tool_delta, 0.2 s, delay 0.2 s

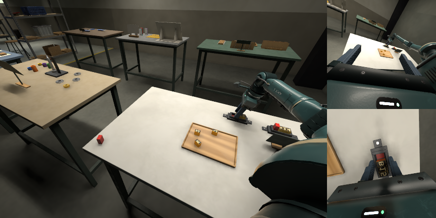R 393 463 559, -21 97 11, 44 -1 90, 40. L -317 184 139, 70 7 71, 71 -21 -68, 110. Base. Head -25 38. Camera 503, 0 62 79, 100 0 0

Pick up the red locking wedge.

R531481472501501499500 L500500500 B500500500
